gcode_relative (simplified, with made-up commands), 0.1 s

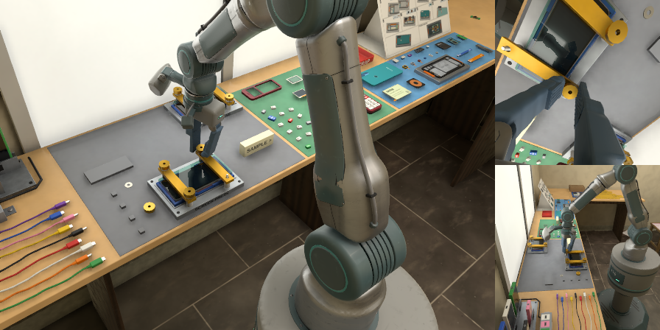R 472 -204 58, 5 0 -100, 100 -7 5, 23. Base. Camera 22 474 760, 30 -67 -68, -88 -47 6

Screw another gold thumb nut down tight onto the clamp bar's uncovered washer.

G91 G1 X0.1 Y-2.0 Z0.0 A-0.3 B-0.1 C-6.4 S14.9
